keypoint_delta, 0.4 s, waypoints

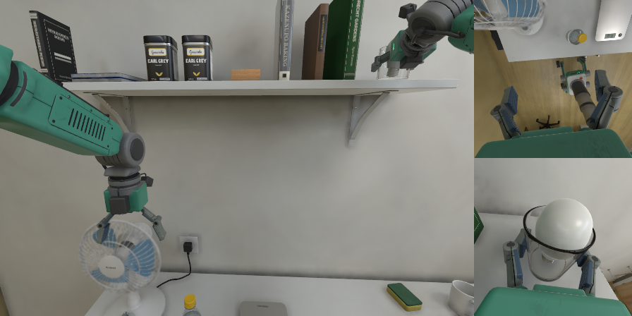R 441 -117 631, 30 24 92, 95 0 -31, 75. L -247 300 432, 0 100 0, 100 0 8, 116. Base. Camera 729, 0 23 97, 100 0 0

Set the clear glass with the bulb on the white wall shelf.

R499503500509502497492501503 L500500500499500499499500499 B500500500
